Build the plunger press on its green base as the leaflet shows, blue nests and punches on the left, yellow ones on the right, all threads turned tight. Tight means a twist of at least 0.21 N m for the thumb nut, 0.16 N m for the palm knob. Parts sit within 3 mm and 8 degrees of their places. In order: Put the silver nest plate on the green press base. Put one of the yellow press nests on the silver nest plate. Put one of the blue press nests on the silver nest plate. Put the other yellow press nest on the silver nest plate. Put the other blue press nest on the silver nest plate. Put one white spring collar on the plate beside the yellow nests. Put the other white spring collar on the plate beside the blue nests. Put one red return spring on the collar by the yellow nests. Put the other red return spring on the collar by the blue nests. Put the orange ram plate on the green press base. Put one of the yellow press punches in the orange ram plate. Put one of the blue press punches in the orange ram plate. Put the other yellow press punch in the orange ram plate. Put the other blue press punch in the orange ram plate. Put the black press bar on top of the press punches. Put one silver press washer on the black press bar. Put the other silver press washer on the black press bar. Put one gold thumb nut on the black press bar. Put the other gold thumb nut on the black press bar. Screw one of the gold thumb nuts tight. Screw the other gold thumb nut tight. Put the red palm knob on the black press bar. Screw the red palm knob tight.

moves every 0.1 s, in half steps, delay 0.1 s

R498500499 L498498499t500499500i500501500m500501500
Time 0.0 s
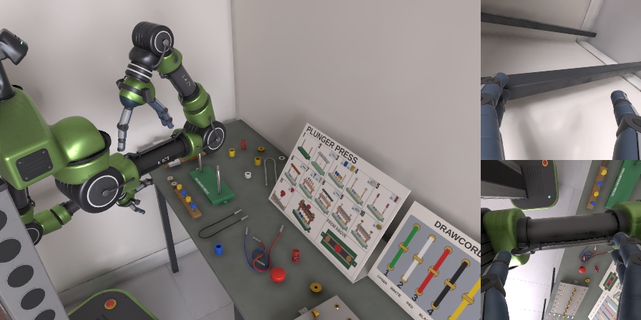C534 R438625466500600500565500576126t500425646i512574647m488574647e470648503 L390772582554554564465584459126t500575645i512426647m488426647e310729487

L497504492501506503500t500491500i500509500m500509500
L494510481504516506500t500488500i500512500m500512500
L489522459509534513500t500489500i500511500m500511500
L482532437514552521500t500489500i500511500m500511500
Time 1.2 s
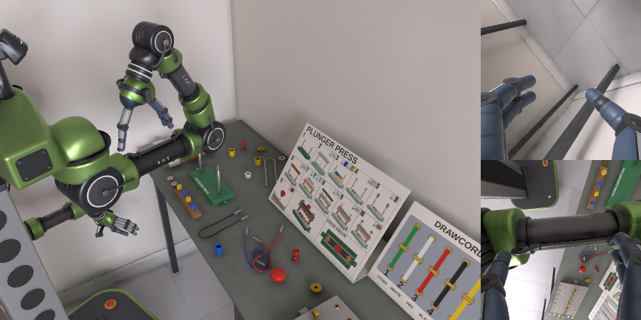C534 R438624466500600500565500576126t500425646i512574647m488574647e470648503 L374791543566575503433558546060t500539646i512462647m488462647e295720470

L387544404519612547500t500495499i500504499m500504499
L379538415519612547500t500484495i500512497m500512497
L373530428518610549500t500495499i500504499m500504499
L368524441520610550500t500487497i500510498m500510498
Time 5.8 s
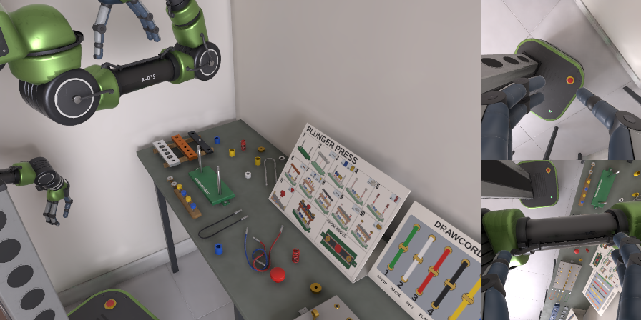C534 R438566466500600500565500576126t500425646i512574647m488574647e470590503 L327743518485597482526522594040t500529646i512472647m488472647e281645453

hold
hold
hold
B501500499
B508502490
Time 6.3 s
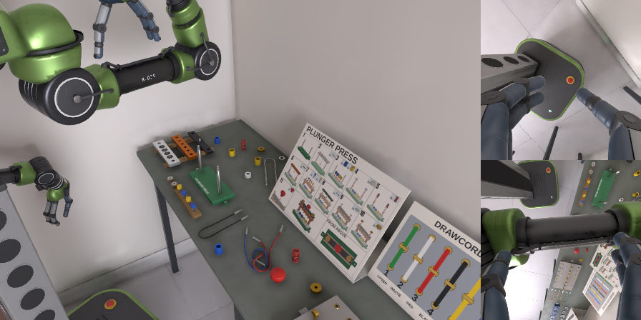C534 R438566466500600500565500576126t500425646i512574647m488574647e470590503 L327743518484597482526522594040t500529646i512472647m488472647e281645453

B521505476
B535508460
L504502506 B545509447
B552510439
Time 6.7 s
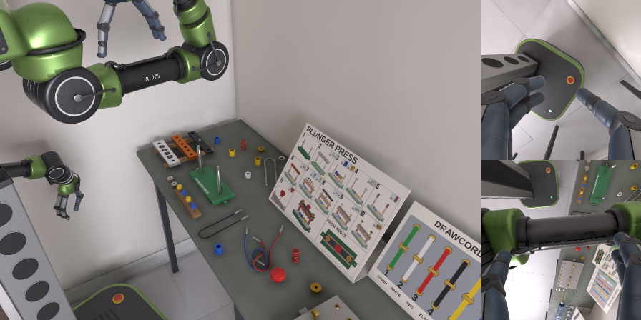C534 R442565466500600500571500571126t500425646i512574647m488574647e477589503 L337742528483597484534521592040t500529646i512472647m488472647e285645465

B556510436
B554510437
B548509443
B538508455
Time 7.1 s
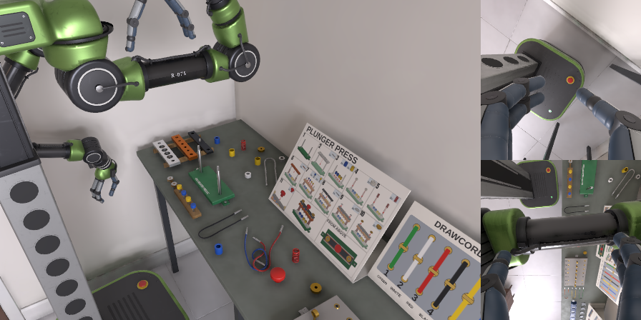C534 R457566472500600500583501556126t500425646i512574647m488574647e496589499 L364743551480597486550522584040t500529646i512472647m488472647e300645497

B525505470
B511502486
hold
hold
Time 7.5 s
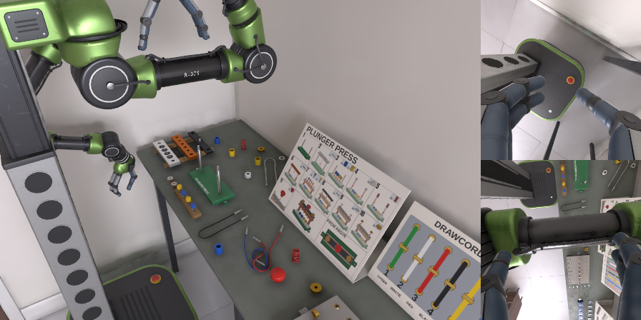C534 R463566471499600500587501550126t500425646i512574647m488574647e506589495 L376743558479597488556522580040t500529646i512472647m488472647e310645512

hold
hold
hold
hold
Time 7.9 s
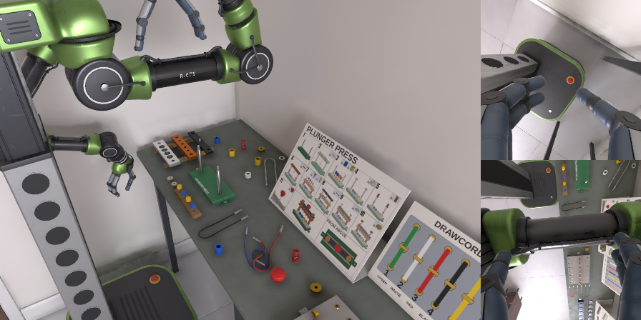C534 R462566471500600500586500550126t500425646i512574647m488574647e505589495 L375743557479597488556522580040t500529646i512472647m488472647e310645512

hold
hold
hold
hold
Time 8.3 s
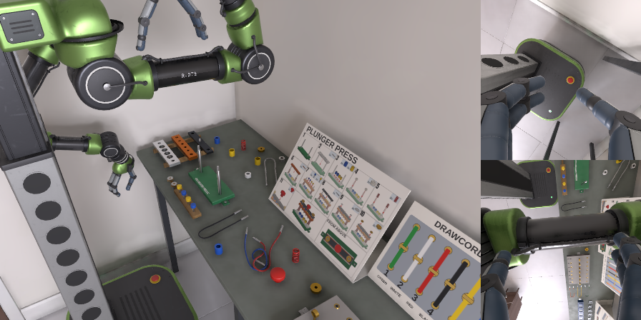C534 R462566471500600500586500550126t500425646i512574647m488574647e505589495 L375743557479597488556522580040t500529646i512472647m488472647e310645512

hold
R495498509497498512500t500503500i500497500m500497500
R489498521495496526500t500512500i500489500m500489500
R481496540490492547500i500488500m500488500
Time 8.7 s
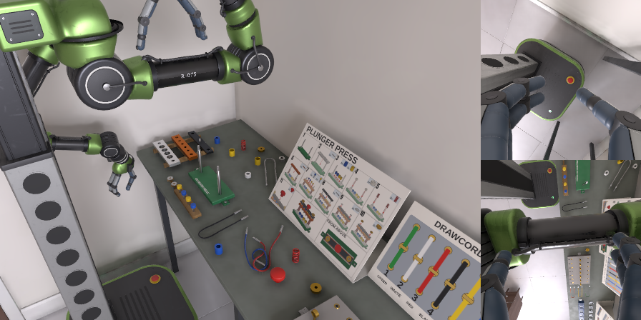C534 R462566472497600499586503551126t500427646i512572647m488572647e505590496 L375743557479597488556522580040t500529646i512472647m488472647e310645512

R475494559486492567500t500511499i500489499m500489499
R469490587477492590500t500511499i500490499m500490499
R465488609471492607500t500511500i500489500m500489500
R464486631466496617500t500512500i500488500m500488500
